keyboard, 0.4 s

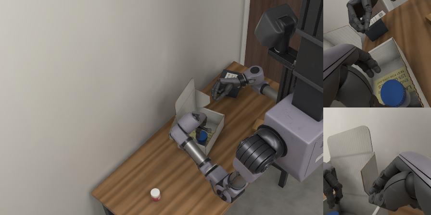R 143 1545 1393, -57 54 -62, -82 -41 40, 0, tips 15 40 125, 21 52 126, 5 52 126, -11 40 66, -27 38 59. L 60 1587 1237, 2 100 6, -31 6 -95, 63, tips 16 -7 124, 24 -85 125, 5 -86 125, -11 -41 64, -27 -39 57. Base. Camera 1702, -6 75 66, 100 8 0

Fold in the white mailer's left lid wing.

R> d31 r22 s64 i12 q18 j2 thumb 2 22 -11 index -1 -11 -5 middle 0 -10 -6 ring 0 0 -3 little 0 0 -3 L> a36 r26 s78 i8 q4 l13 x1 little 0 1 1
